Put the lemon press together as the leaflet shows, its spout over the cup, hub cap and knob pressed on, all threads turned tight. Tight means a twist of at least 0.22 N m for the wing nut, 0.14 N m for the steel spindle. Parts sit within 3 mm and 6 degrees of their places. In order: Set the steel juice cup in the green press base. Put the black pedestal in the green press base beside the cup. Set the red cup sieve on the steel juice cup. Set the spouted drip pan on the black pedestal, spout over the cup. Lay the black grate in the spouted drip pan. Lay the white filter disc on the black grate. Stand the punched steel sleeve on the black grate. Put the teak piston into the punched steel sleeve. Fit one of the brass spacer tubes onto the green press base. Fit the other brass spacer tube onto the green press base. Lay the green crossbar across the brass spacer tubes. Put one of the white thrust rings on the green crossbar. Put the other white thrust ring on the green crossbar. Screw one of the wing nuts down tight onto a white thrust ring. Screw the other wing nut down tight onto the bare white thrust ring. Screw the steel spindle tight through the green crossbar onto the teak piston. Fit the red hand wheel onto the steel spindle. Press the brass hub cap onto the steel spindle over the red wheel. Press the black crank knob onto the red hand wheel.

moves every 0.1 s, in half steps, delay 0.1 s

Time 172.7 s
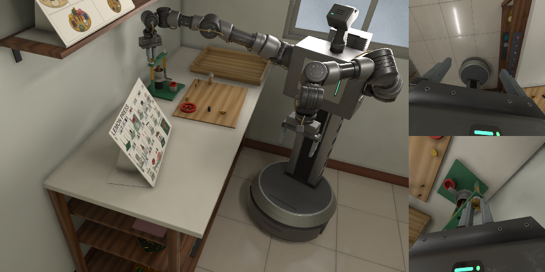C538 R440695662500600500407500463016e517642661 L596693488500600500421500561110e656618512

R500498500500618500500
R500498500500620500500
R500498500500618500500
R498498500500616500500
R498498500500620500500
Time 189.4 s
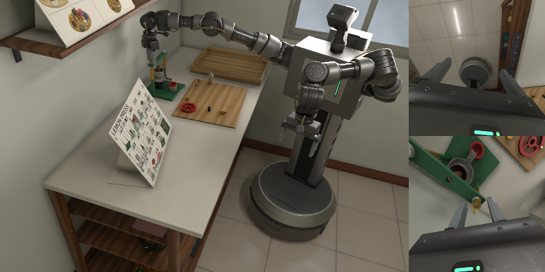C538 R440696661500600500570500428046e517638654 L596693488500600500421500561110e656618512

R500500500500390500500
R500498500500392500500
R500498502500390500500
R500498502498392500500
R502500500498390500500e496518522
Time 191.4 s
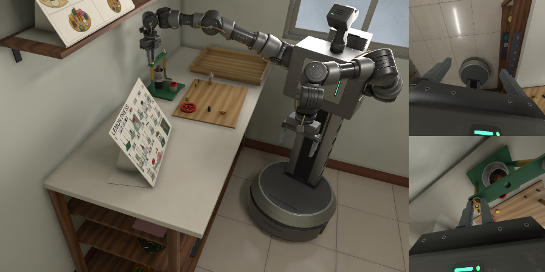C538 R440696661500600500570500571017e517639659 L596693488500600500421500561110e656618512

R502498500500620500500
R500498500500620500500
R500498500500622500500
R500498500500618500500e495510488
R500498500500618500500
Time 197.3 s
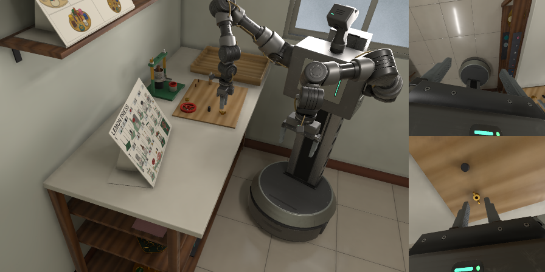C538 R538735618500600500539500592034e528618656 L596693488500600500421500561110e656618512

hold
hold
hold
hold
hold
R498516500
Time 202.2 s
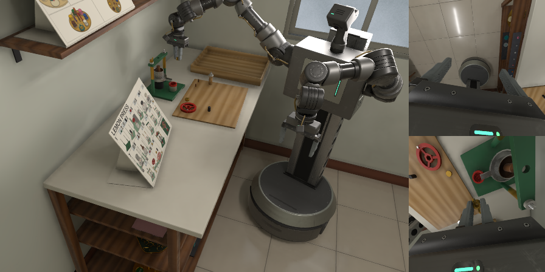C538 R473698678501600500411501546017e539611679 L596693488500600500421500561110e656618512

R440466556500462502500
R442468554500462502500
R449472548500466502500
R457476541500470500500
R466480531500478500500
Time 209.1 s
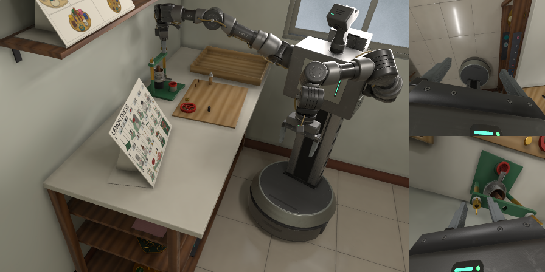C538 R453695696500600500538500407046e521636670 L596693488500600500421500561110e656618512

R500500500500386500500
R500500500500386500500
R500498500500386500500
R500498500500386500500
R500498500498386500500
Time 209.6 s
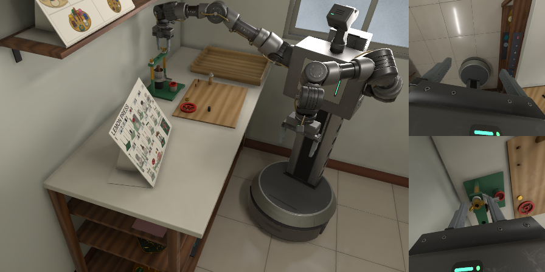C538 R453695696501600500599499483046e524629673 L596693488500600500421500561110e656618512

R500498502498388500500
R500498502500388502500
R500498500500386502500
R502498500500386500500
R502498500500386500500
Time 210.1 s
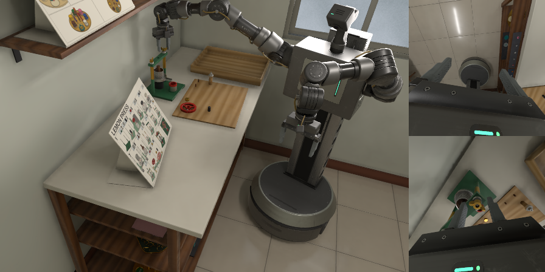C538 R453695696500600500574500567046e526626674 L596693488500600500421500561110e656618512

R500500500498388500500
R500500500498392500500
R500500502498416500500
R500500500500444500460
R500500500500470500460
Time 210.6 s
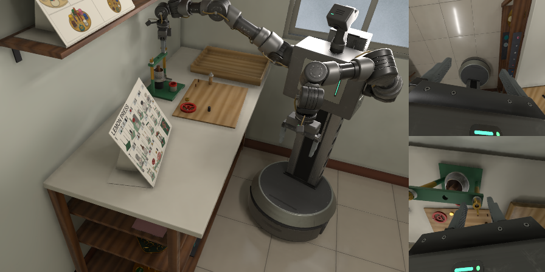C538 R453695697501600500493500600046e526627675 L596693488500600500421500561110e656618512

R500498500500492500460
R502500500500536500464
R502500500500580502500
R502500500500604500500
R502500500500610500500
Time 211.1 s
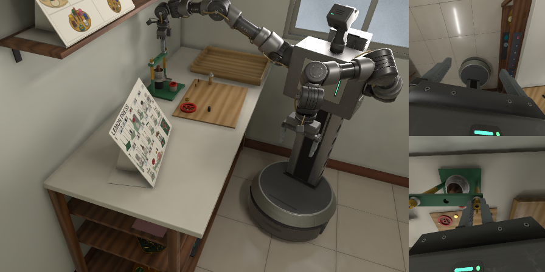C538 R453695697500600500531500595017e526626675 L596693488500600500421500561110e656618512

R502500500500610500500
R502500500500612500500
R500500498500610500500
R500500498500610500500
R500500498500608500500
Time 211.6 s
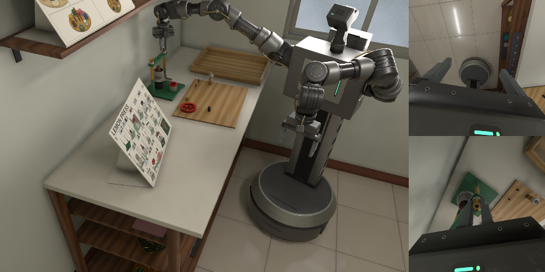C538 R453695697500600500593500537017e526627674 L596693488500600500421500561110e656618512

R500500498500608500500
R500500498500610500500
R500500498500608500500
R500500498500608500500
R498500498500608500500
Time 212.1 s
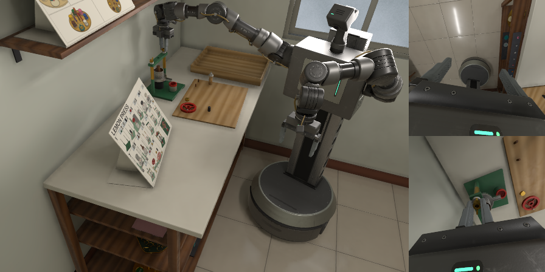C538 R453695697500600500578500437017e523632672 L596693488500600500421500561110e656618512

R498500498500606500500
R498500500500608500500
R498500500500608500500
R498500500500608502500
R498500500502608502500
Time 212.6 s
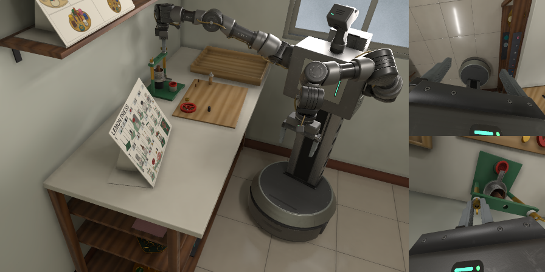C538 R454695696501600500494500400017e518641669 L596693488500600500421500561110e656618512

R498500500502608500500
R498500500500608500500
R498500500500604502500e496514498
R498500500500582502500
R498500502500554500529
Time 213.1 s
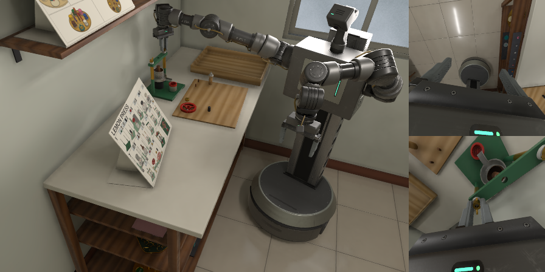C538 R453695696500600500423500437017e516647667 L596693488500600500421500561110e656618512

R498500502500532500500
R498500502502518500500
hold
hold
hold
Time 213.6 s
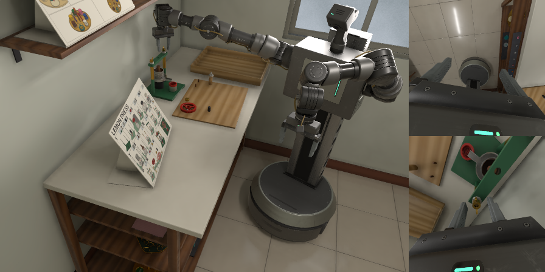C538 R453696697501600500411501455046e516648667 L596693488500600500421500561110e656618512

hold
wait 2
R500500500498454500500
R502500500498408500500
R502498500500384500500
R502498500500380502500
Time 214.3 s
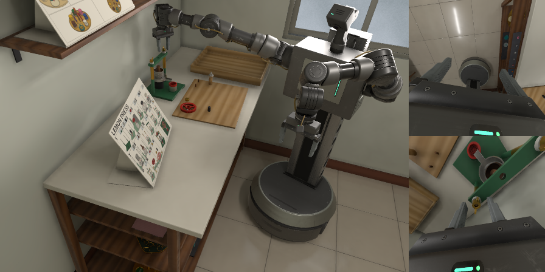C538 R453696697501600500428500431046e517645668 L596693488500600500421500561110e656618512

R500498500500382500500
R500498500500382500500
R500498500500382500500
R502498500500382502500
R502498500500384502500
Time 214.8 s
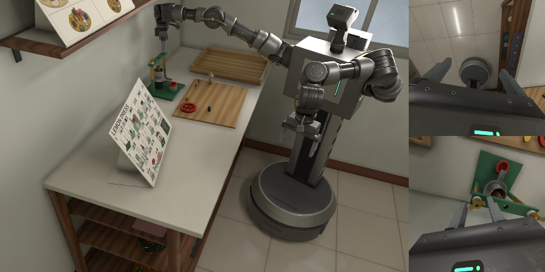C538 R453696697501600500534500406046e522633672 L596693488500600500421500561110e656618512

R500498498500384500500
R500500500500382500500
R500500500500382500500
R502500500500382500500
R502498500500382500500
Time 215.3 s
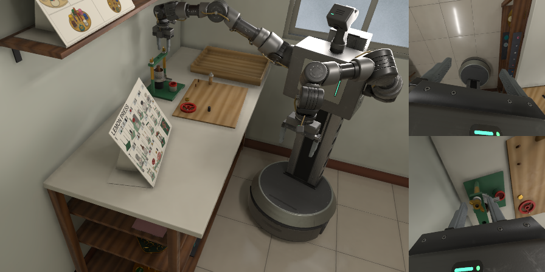C538 R453696697500600500596500471046e525629673 L596693488500600500421500561110e656618512

R500498500498382500500
R500500500498382500500
R500500502498382502500
R500500500500384502500
R502498500500382502500
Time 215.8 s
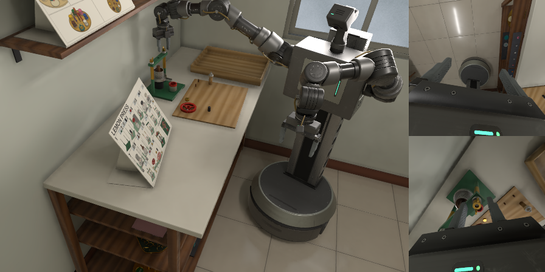C538 R453696697501600500573500568046e526626674 L596693488500600500421500561110e656618512

R502498500500382500500
R500498500500384500500
R500500500500382500500
R500500500498382500500
R502500500498384498500
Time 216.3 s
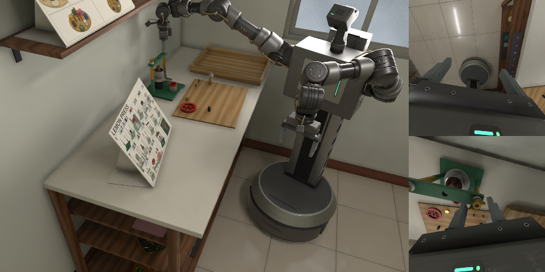C538 R453695696500600500468500595046e526629676 L596693488500600500421500561110e656618512

R502500500500384500500
R502502502500382500500e490540525
R500500500498382500500
R502500502498388500500
R502500500498414500500
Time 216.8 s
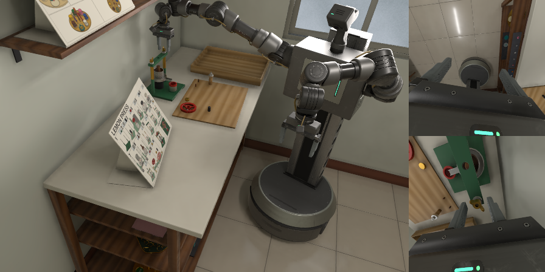C538 R453695696500600500405500530046e524636681 L596693488500600500421500561110e656618512

R502500500500444500460
R502500498500470500460
R500500498500492500460
R500500500500540498471
R502500500500586498500
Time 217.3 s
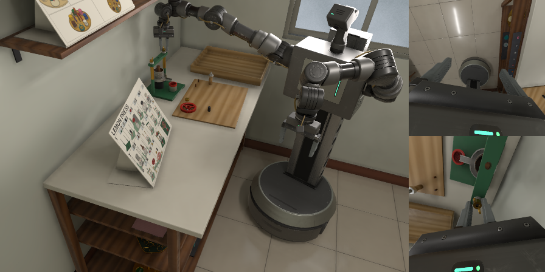C538 R453695696500600500401500486017e523641683 L596693488500600500421500561110e656618512

R502500500500614500500
R502498500500620500500
R502498500500622500500
R502498500500622500500
R502498500500622500500
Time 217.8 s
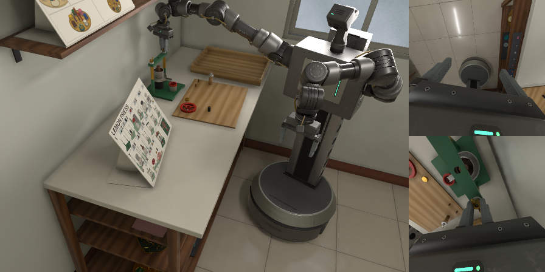C538 R453696696500600500426500567016e525633679 L596693488500600500421500561110e656618512

R502498500500620500500
R502498500500620498500
R502498500500620498500
R502498500500620500500
R502498502500618500500
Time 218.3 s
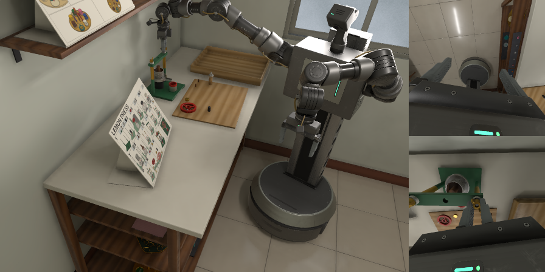C538 R453696696500600500522500598016e526627675 L596693488500600500421500561110e656618512

R502498502500618500500
R502498502500618500500
R502498500500620498500
R502498502500618498500
R502498502500618500500
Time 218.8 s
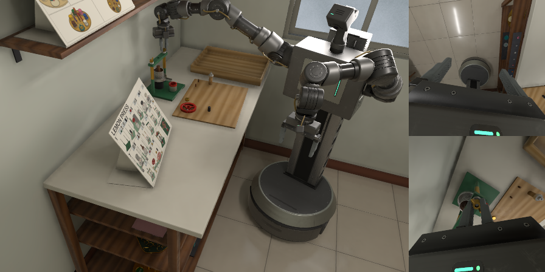C538 R453696696500600500598500520016e526627674 L596693488500600500421500561110e656618512

R502500502502618500500
R502500502500618498500
R502498502500618500500
R502498502500618500500e487522491
R502500502500618500500
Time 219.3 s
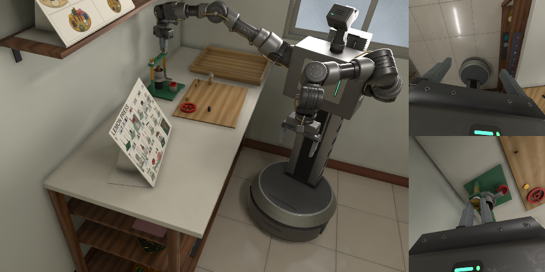C538 R453696696500600500568500426016e523632672 L596693488500600500421500561110e656618512

R502500502500620498500
R502500502500618498500
R502500502502618500500
R502500502502618500500
R502500502500616500500
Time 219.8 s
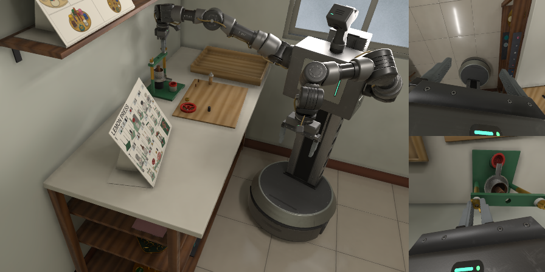C538 R453696696500600500479500402016e519639669 L596693488500600500421500561110e656618512

R502500502500614500500
R502500502500586500500
R502498502500558500530
R502498502500532500500
R502498502500516500500
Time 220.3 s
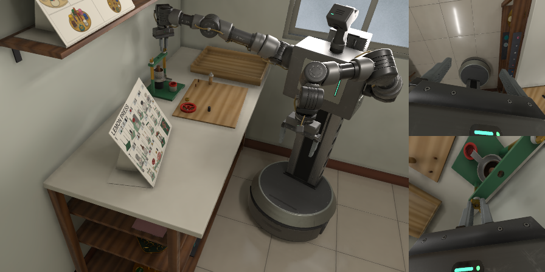C538 R453696696500600500412500452016e516647668 L596693488500600500421500561110e656618512

hold
R502500500
hold
hold
hold
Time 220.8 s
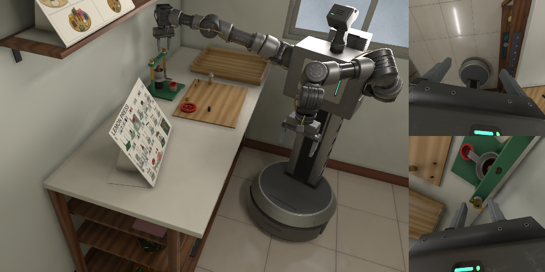C538 R454696697500600500410500456046e516647668 L596693488500600500421500561110e656618512

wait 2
R500500500500456500500
R500500500500410500500
R500498500500386500500
R500498500500384500500
R500498498500384500500
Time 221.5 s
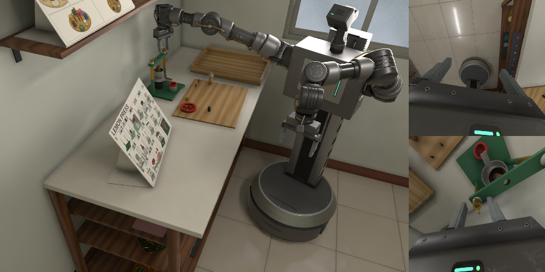C538 R453696697500600499451500413046e519641669 L596693488500600500421500561110e656618512

R500498498500384502500
R500498500500384502500
R502498500500384500500
R502498500500384500500
R500498500500386500500
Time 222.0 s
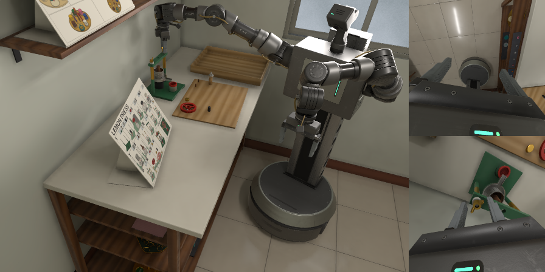C538 R454696696501600500548499413046e523632672 L596693488500600500421500561110e656618512

R500500500500386502500
R500500500500386502500
R500498500500386500500
R500498500500384500500
R500500500500384500500
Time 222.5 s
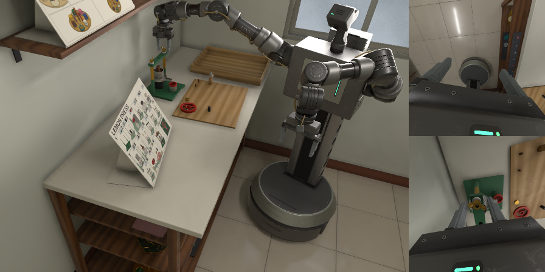C538 R453696697500600500599500484046e525628674 L596693488500600500421500561110e656618512

R500500500498386500500
R500498500498384500500
R502500500500388500500
R502500500500414502500
R500500500500444500460
